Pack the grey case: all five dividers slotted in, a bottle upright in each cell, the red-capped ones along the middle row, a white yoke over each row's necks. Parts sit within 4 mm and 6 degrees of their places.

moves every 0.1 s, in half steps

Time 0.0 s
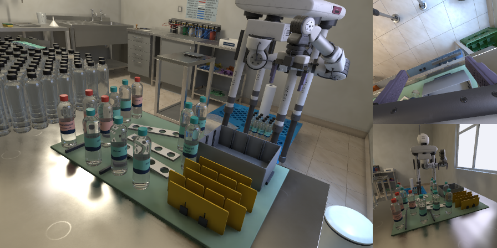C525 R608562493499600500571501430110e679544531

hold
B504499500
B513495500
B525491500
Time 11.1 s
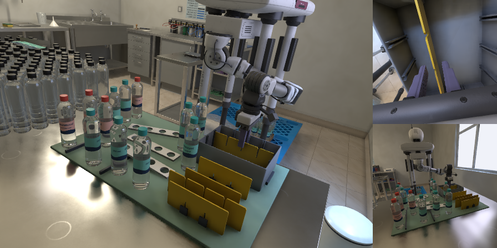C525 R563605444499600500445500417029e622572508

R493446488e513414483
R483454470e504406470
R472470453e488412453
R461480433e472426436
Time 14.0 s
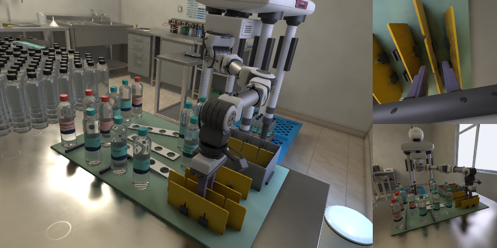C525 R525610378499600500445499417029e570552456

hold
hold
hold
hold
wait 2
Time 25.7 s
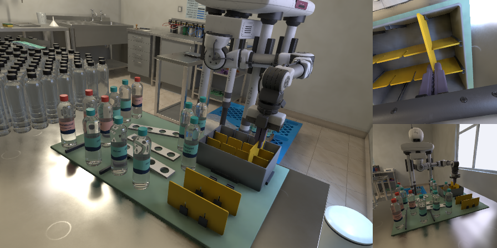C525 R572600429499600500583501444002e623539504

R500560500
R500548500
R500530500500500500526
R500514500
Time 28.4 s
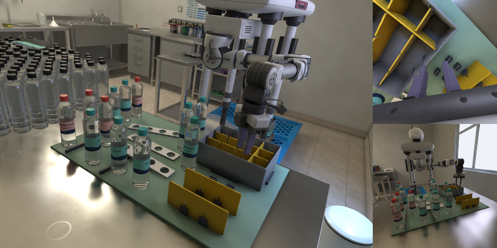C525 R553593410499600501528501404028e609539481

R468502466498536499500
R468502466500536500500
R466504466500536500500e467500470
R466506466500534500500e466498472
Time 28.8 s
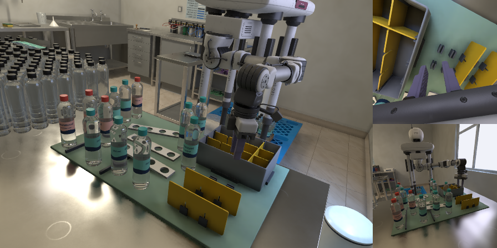C525 R546594403499600501501501400028e601540474

R468508466498534499500
R468510466498536499500
R466512466500536500500
R466512466500536500500
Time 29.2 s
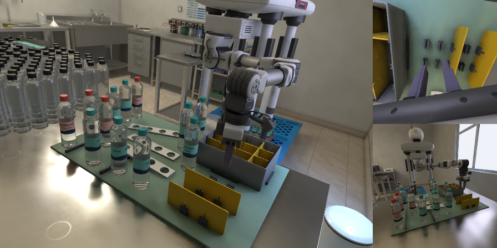C525 R539596395499600501474500403028e593541467

R467514468498534499500
R469514469498532501500
R471512471499530502500e464504480
R479508478500524500500e469498483
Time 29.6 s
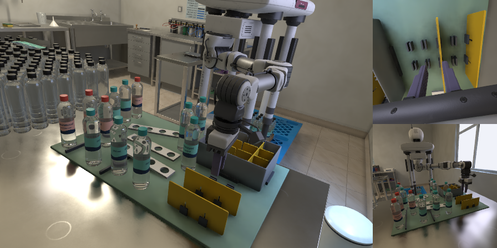C525 R532599388498600501451500413028e584543462

R487504486498516499500
R493502494
hold
hold
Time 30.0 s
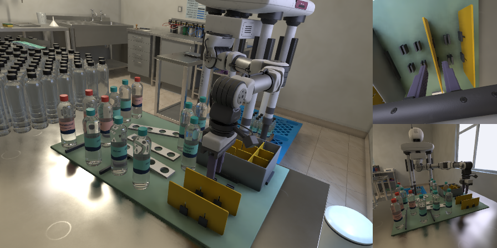C525 R530599386499600500445499417028e582543461

hold
R501518498
R501538498
R500548500
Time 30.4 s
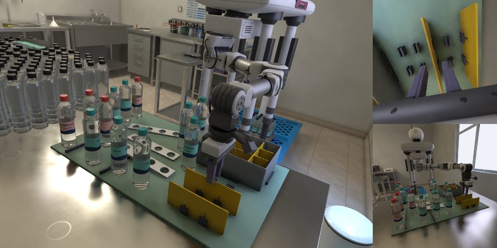C525 R530605386499600500445499417028e582546461

R499548502500500500472
R500532500
R500514500
hold
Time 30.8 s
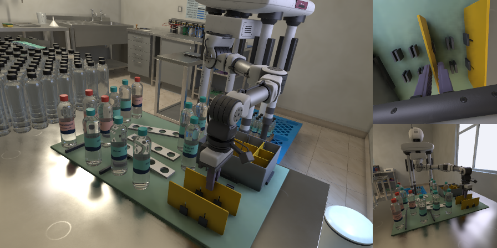C525 R530610386499600500445499417006e582550460

hold
hold
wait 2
R500484500e499486498
R500464500e500476500
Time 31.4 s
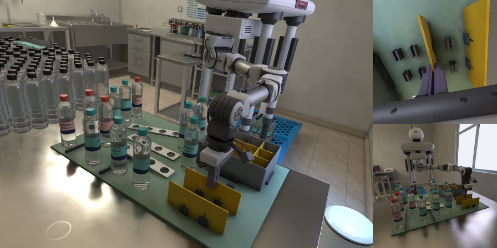C525 R530609386499600500445499417002e582548461

R501438502500498500500e503466503
R504420507500494500500e505460504
R511420520500482500500e518460511
R518432532502472501500e528462518
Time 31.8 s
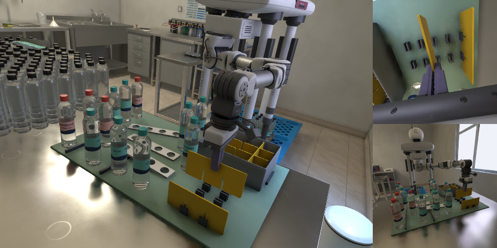C525 R531594388499600499450499413002e584540462

R523450538502466501500
R524462540502464501500
R524468542500464500500
R524470542500464500500
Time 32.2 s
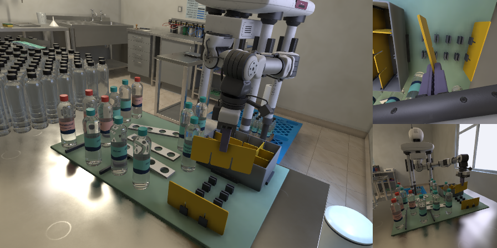C525 R536584397499600499475499403002e592535468

R524474542502464501500
R524478542502464501500e532482528
R524486540500464500500e534482533
R524492540500464500500e531488530
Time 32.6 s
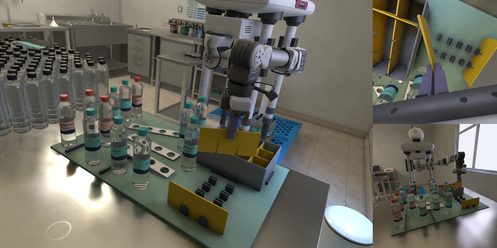C525 R542580406499600499503499400002e600532474

R524496542502464501500e533494532
R524498542502464501500e531494531
R524500540500464500500e530492533
R524502540500464500500e530492535
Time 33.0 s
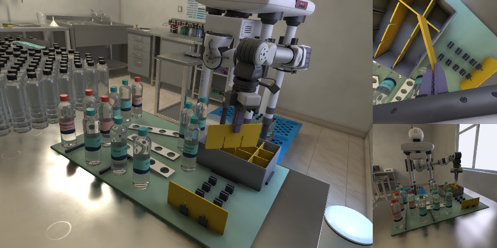C525 R547579415499600500530500405002e607530482

R524504542502464501500
R524504542502464501500
R524506542500464500500
R524508542500464500500
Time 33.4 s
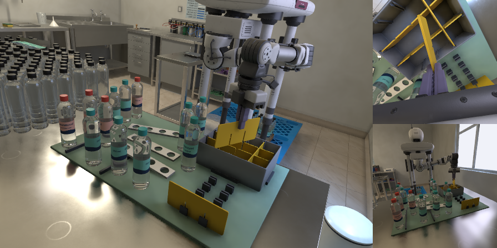C525 R552580425499600500555500417002e614530490

R524510540502464501500e523490538
R522510539502466501500e522490539
R522508539500466500500
R521508537500468500500
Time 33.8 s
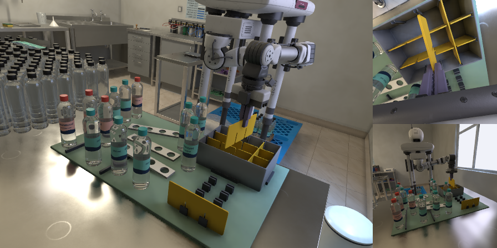C525 R557583433499600500576501435002e619529499

R515506527500476500500
R510504517502486501500
R504502507502494501500
R501502502
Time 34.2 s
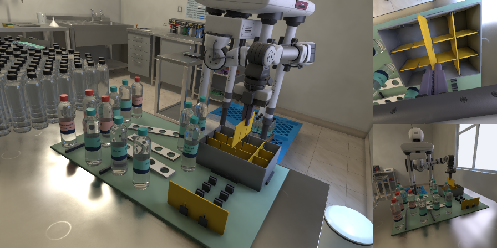C525 R559583438499600500583501445002e621529503

hold
hold
R500510500
R500520500
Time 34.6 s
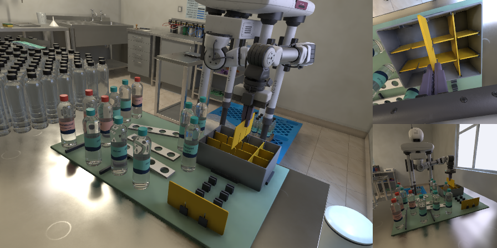C525 R559585438499600501583501445002e622529503

R500528500
R502532501e501508498
R500532500
R500534500
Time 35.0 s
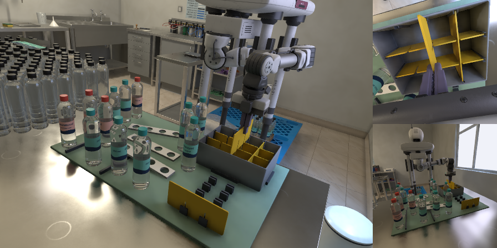C525 R560592438499600501583501445002e622532503

R500544500
R500552500
R500558500
R500560500e501524496
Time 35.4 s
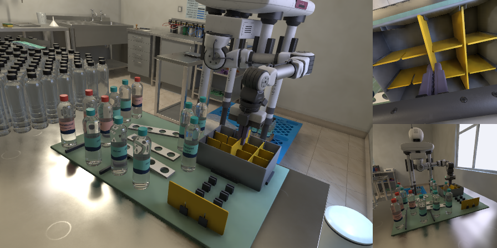C525 R560604438499600501583501445002e623538502

R500548500
R500530500500500500526
R500514500
hold
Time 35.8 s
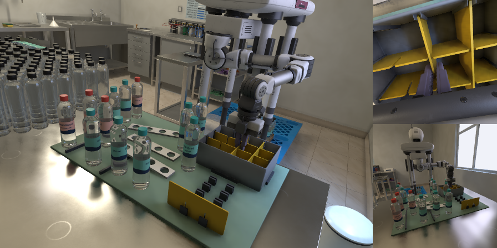C525 R559610438499600501583502445016e623541502

hold
hold
hold
hold
hold
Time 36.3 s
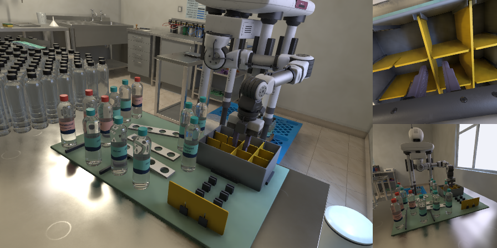C525 R559610438499600501583501445028e623541502

R500484500
R500468500
R497452495500504500500
R490444485500510500500
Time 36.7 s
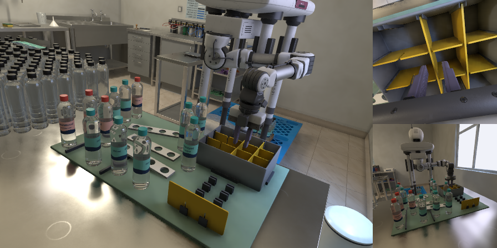C525 R559601437499600500582501443028e622538502

R481456470501520498500e481476470
R475474458500528500500e473482457
R468484450500534500500e468496450
R470486446500536500500e465502447
